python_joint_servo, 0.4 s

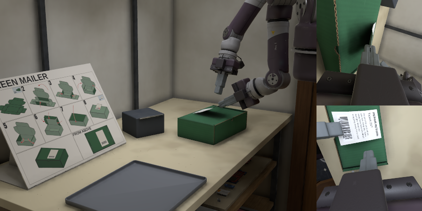R joints -3 42 43 61 39 39 -119, 508 -74 142, 0 40 -92, 100 1 1, 0. L joints -46 54 41 96 44 -68 98, 439 0 117, 87 3 -50, 50 0 87, 0. Torso joints 872. Base. Camera -277 1191 455, 63 -74 -24, -76 -65 0
right.servo_j([-0.061, 0.730, 0.749, 1.071, 0.684, 0.682, -2.085])
right.gripper.move(0.000)
left.servo_j([-0.808, 0.939, 0.718, 1.671, 0.772, -1.180, 1.710])
left.gripper.move(0.000)
torso.move(0.872)
base.move(0.000, 0.000, 0.000)

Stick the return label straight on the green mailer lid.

right.servo_j([-0.131, 0.833, 0.746, 0.972, 0.811, 0.688, -2.116])
left.servo_j([-0.827, 1.011, 0.733, 1.614, 0.775, -1.198, 1.737])
